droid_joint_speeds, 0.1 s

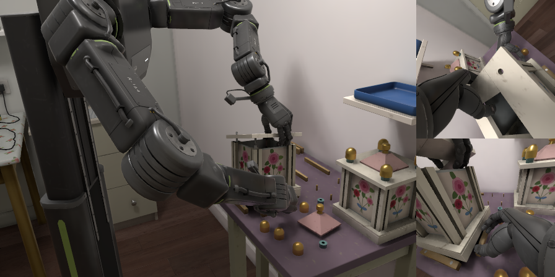R joints 43 42 -87 84 122 -19 -16, 434 -66 46, -36 62 -69, 89 44 -6, 31, tips 12 17 105, 19 59 104, 5 62 105, -8 34 56, -17 33 50. L joints 87 26 -115 113 44 -60 50, 455 33 176, 9 33 -94, -65 73 20, 26, tips 12 -19 104, 19 -55 103, 6 -60 105, -8 -34 56, -18 -33 50. Torso joints 849. Base. Camera 352 -877 555, -8 92 -37, 100 6 -6

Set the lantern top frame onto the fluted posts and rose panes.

[0.03, -0.02, -0.05, 0.02, -0.03, 0.04, 0.06, 0.59, 0.000, 0.000, 0.000, 0.000, 0.000, 0.000, 0.000, 0.000, 0.000, 0.000, 0.000, 0.000, 0.000, 0.000, 0.000, 0.02, 0.02, -0.01, 0.01, 0.02, 0.01, -0.05, 0.46, 0.000, 0.000, 0.000, 0.000, 0.000, 0.000, 0.000, 0.000, 0.000, 0.000, 0.000, 0.000, 0.000, 0.000, 0.000, 0.000, 0.000, 0.000, 0.00]
